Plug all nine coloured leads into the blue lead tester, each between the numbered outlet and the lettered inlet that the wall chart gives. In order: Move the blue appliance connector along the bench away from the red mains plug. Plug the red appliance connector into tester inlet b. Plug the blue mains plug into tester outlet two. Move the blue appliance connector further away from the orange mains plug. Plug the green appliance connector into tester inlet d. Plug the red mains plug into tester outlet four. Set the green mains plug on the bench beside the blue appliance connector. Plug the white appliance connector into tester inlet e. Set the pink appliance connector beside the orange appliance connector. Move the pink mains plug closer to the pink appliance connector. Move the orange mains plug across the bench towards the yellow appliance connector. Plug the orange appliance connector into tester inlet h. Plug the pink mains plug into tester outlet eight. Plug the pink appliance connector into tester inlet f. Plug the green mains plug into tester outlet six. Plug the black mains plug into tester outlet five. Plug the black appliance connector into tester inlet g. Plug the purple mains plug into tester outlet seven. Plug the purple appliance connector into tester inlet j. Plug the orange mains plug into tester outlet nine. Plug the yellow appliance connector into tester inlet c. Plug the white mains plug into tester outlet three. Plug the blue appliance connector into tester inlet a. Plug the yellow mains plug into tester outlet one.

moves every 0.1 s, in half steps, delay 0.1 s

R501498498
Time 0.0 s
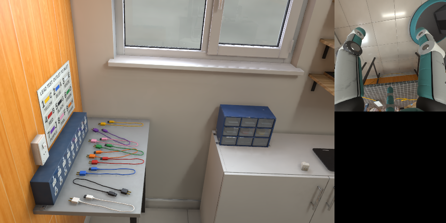C529 R629697298500600500412500452158t500410647i585472647m553573647r447573647l415472647e624627196

R501496498
R501490498e500490500
R501480496e500480500
R501472496e500472500
R501464498e500466500
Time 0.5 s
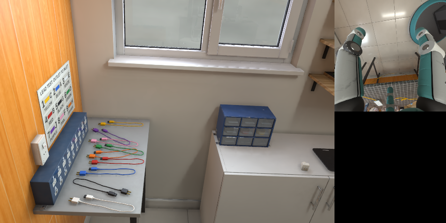C529 R629695298500600500412500452158t500410647i585472647m553573647r447573647l415472647e624625196

R501456498e500460500
R501450498e500458500
R501446498e500458500
R501452498e500460500
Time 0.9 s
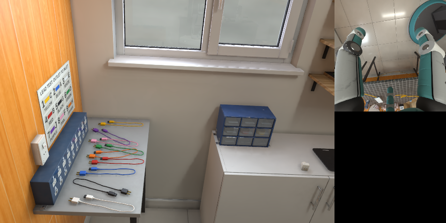C529 R629685298500600500412500452158t500410647i585472647m553573647r447573647l415472647e624616196

R501460498e500462500
R501462498e500462500
R503462499e500460500
R503458499e500458500
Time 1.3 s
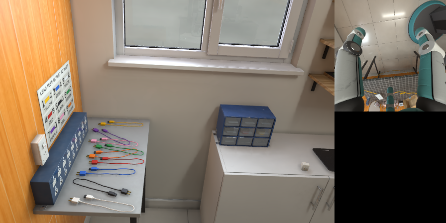C529 R629676298500600500412500452158t500410647i585472647m553573647r447573647l415472647e623608196

R501456498e500458500
R501454496e500458500
R501458496e500458500
R501458498e500458500
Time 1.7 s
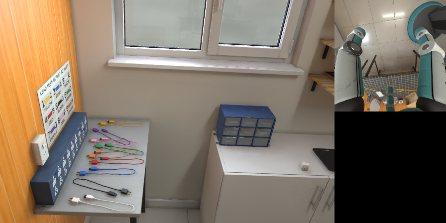C529 R629666298500600500412500452158t500410647i585472647m553573647r447573647l415472647e624598196

R501458498e500458500
R501458498e500458500
R501456498e500458500
R501454496e500458500
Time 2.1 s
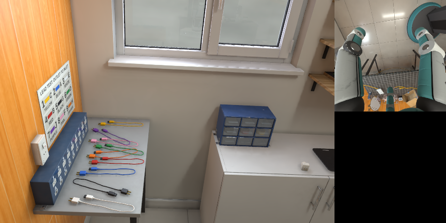C529 R629657298500600500412500452158t500410647i585472647m553573647r447573647l415472647e624589196

R501456496e501458498
R501458496e500458500
R501458498e500458500
R501458498e500458500
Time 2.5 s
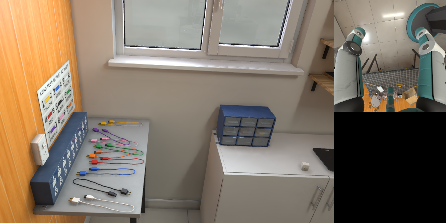C529 R629648298500600500412500452158t500410647i585472647m553573647r447573647l415472647e624580196

R501456498e500458500
R501456498e500458500
R501456498e500458500
R501458496e500458500
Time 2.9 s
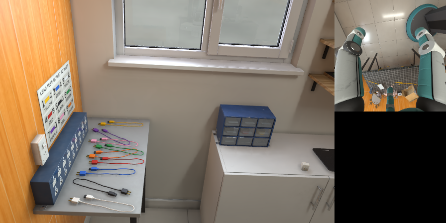C529 R629639298500600500412500452158t500410647i585472647m553573647r447573647l415472647e624570196

R501462496e500458500
R503468497e500460500
R503476499e500472500
R501486498e500486500
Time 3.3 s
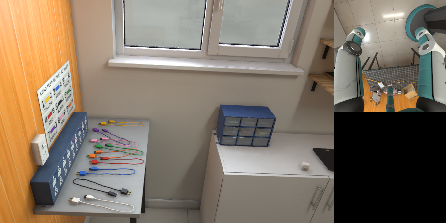C529 R629631298500600500412500452158t500410647i585472647m553573647r447573647l415472647e624561196

hold
hold
hold
B501499500
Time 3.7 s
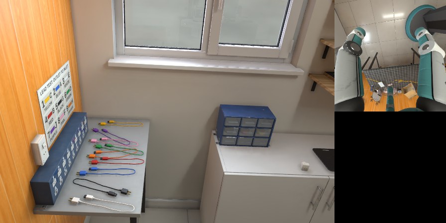C529 R629629298500600500412500452158t500410647i585472647m553573647r447573647l415472647e624559196

B504497501
B508495502
B511492502
B514490503
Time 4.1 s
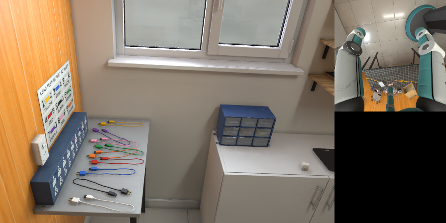C529 R629629300500600500412500452158t500410647i585472647m553573647r447573647l415472647e624559198

B518488504
B521486505
B524483505
B527481506
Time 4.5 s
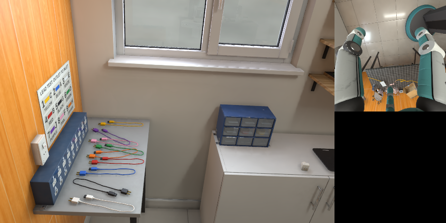C529 R628629310500600500413500451158t500410647i585472647m553573647r447573647l415472647e624559207

B530479506
B532478507
B535476508
B538474508
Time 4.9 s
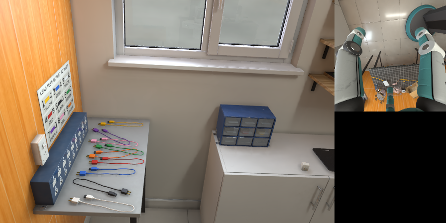C529 R626629327500600500414500449158t500410647i585472647m553573647r447573647l415472647e624559223

B541472508
B543471509
B545469510
B546468510
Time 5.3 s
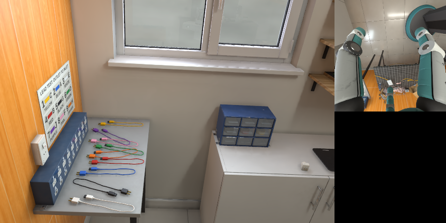C529 R623629349500600500415500447158t500410647i585472647m553573647r447573647l415472647e624559245

B548467510
B550466511
B552465512
B553464511
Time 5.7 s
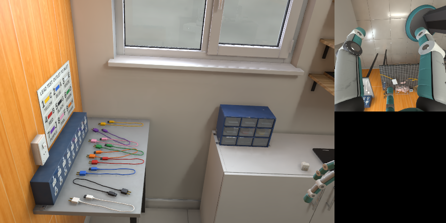C529 R619629375500600500417500444158t500410647i585472647m553573647r447573647l415472647e624559270

B554463511
B554463512
B555462512
R501498496 B555462512
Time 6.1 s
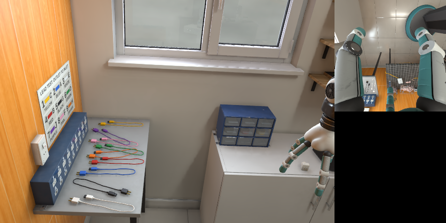C529 R614629404500600500419500441158t500410647i585472647m553573647r447573647l415472647e622559299

B556462512
B556462512
B556462512
B555463512
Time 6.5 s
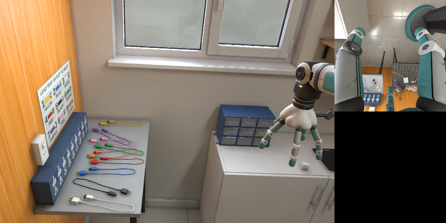C529 R607629433500600500422500438158t500410647i585472647m553573647r447573647l415472647e619559328

B554463512
B553463511
B552464511
B551465511
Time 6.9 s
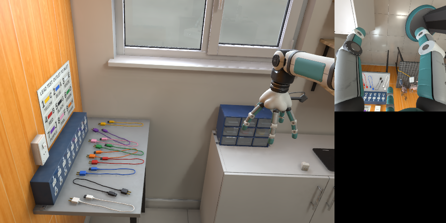C529 R599629461500600500424500435158t500410647i585472647m553573647r447573647l415472647e615559357

B550466511
B548467510
B546469510
B544470510
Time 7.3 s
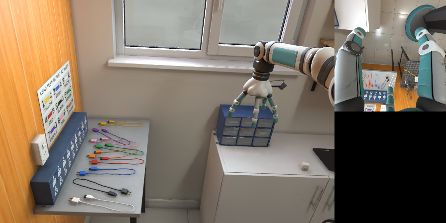C529 R592629487500600500426500433158t500410647i585472647m553573647r447573647l415472647e611559383

B542471509
B540472508
B538474508
B535476508
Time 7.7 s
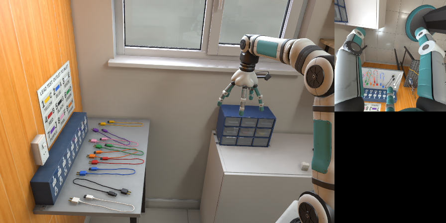C529 R584629508500600500428500431158t500410647i585472647m553573647r447573647l415472647e606559405

B532478507
B529480506
B526482506
B523485505
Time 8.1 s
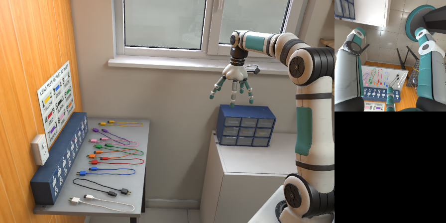C529 R579629523500600500429500429158t500410647i585472647m553573647r447573647l415472647e602559422

B519487504
B516488504
B513490503
B510493502
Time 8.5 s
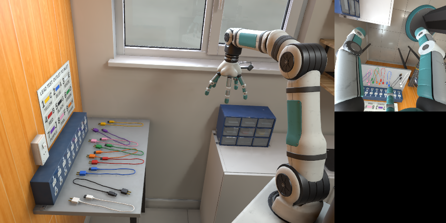C529 R575629532500600500430500428158t500410647i585472647m553573647r447573647l415472647e600559433

B507496501
B504498501
B503499501
B507498501
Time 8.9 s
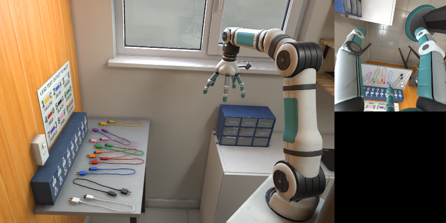C529 R573629535500600500431500428158t500410647i585472647m553573647r447573647l415472647e599559437

B514497503
B521496505
B527494506
B533493506
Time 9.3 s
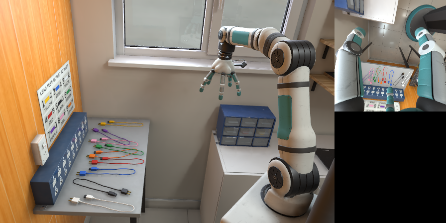C529 R568629540500600500431500427158t500410647i585472647m553573647r447573647l415472647e595559441

B539492508
B543492509
B546491510
B548490510
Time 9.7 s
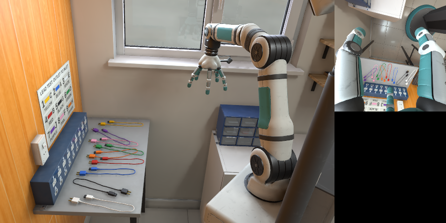C529 R554629554500600500433500426158t500410647i585472647m553573647r447573647l415472647e584559455

B550490511
B550490511
B550490510
B549490510
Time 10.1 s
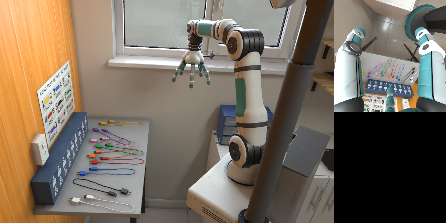C529 R535629571500600500436500423158t500410647i585472647m553573647r447573647l415472647e569559472

B547491510
B543491509
B539492508
B534493508
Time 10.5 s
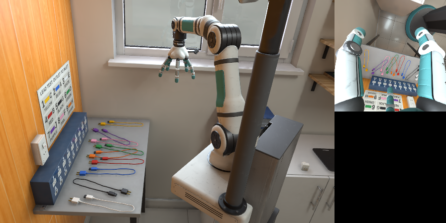C529 R518629585500600500438500422158t500410647i585472647m553573647r447573647l415472647e555559488

B528494506
B522496505
B516497503
B509498502
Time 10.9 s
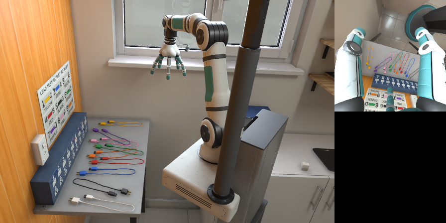C529 R508629593500600500439500420158t500410647i585472647m553573647r447573647l415472647e545559497

hold
hold
Rt500503500i496501500m498497500r502497500l504501500
Rt500510502i490504503m494491503r506491503l510503503
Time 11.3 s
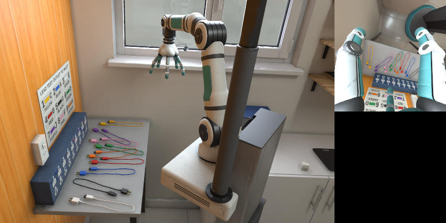C529 R507629594500600500440500420158t500410647i585472647m553573647r447573647l415472647e544559499

Rt500523506i475508506m485479506r512483505l525508506
Rt500524505i476508505m485479505r512484504l525508505
Rt500519502i475508503m485479503r509487502l525508503
Rt500511499i475508500m489485500r506491500l517506500
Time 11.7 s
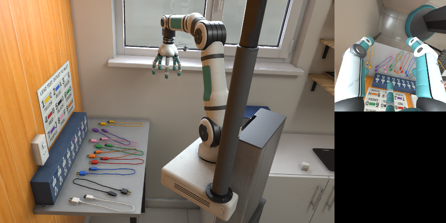C529 R507629594500600500440500420117t500435652i561480652m538552652r459556651l439480652e544559499

Rt500509498i475508498m492489498r505493499l513504498
Rt500511496i476508495m494492497r505494498l509503497
Rt500512496i476508494m495493497r505494498l508503497
Ri477507491m495493496r504494497l508503496
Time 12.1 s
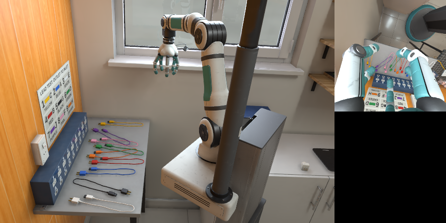C529 R507629594500600500440500420087t500449649i531490649m527538650r466546650l456486650e544559499

Ri478507489m496495497r504494497l506502497
Ri480507487
Ri481506486
Ri483506485
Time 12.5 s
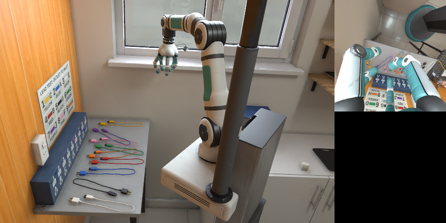C529 R507629594500600500440500420073t500455647i505499636m523532647r471540647l463488647e544559499

Ri484505483
R503496497i486504482
Ri488504481
Ri492503484
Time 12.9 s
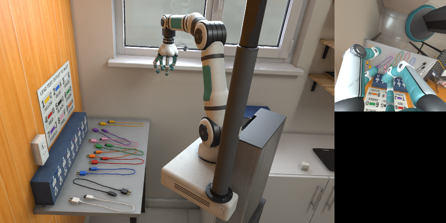C529 R507629594500600500440500420073t500455647i485505616m523532647r471540647l463488647e544559499

Ri496502487
Ri498500490
Rt500522500i500500491
Rt500517504i501500493
